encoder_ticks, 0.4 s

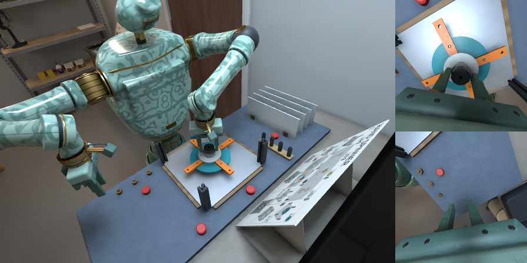R joints 129 76 -108 117 -119 117 -68, 422 -373 999, 0 1 -100, 94 -35 0, 30. L joints 117 8 -112 97 -99 82 -159, 455 -5 908, 0 0 -100, -61 -79 0, 48. Torso joints 259. Base. Camera 893 -313 1452, -65 40 -65, 62 78 -13
3514,2910,819,3376,697,3374,1271,30,3380,2144,772,3151,919,2984,241,48,259,0,0,2048

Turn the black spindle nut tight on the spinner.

3515,2910,820,3376,697,3375,1270,30,3365,2152,791,3149,899,3006,642,48,258,0,0,2048
